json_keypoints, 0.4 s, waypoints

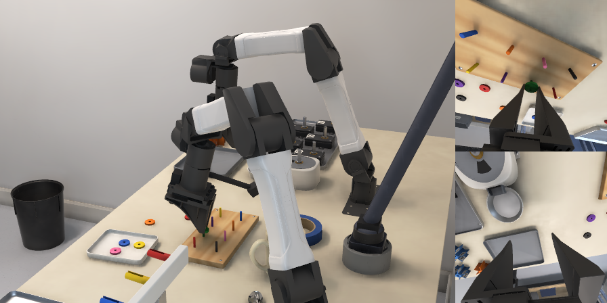R 398 -296 122, 4 2 -100, 2 100 2, 75. L 355 45 41, 22 5 -97, -18 98 1, 24. Camera -148 1164 712, 34 -86 -37, -93 -37 -1
{"right": {"points": [392.9, -298.3, 241.5, 396.9, -343.3, 120.7, 398.7, -248.4, 122.7]}, "left": {"points": [328.1, 39.8, 158.1, 351.0, 66.8, 41.3, 358.7, 23.6, 41.1]}}

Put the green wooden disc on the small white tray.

{"right": {"points": [392.9, -298.2, 241.5, 397.0, -343.2, 120.7, 398.7, -248.3, 122.7]}, "left": {"points": [339.3, 50.6, 188.0, 362.3, 76.2, 71.3, 369.3, 36.5, 71.0]}}
